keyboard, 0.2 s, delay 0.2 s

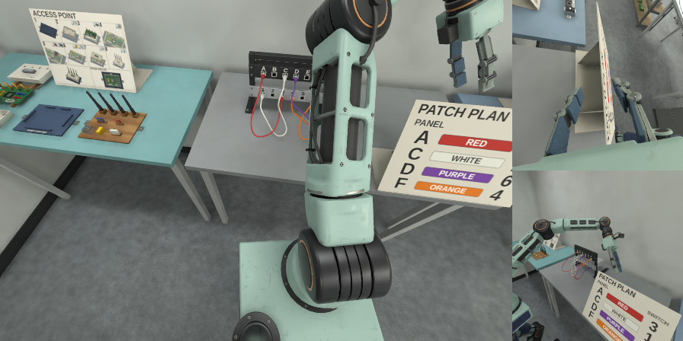R 556 325 475, 55 75 -36, 2 -44 -90, 60. Base. Camera 639, 0 85 53, 100 0 0

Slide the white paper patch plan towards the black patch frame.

> d17 f8 s5 k1 e2
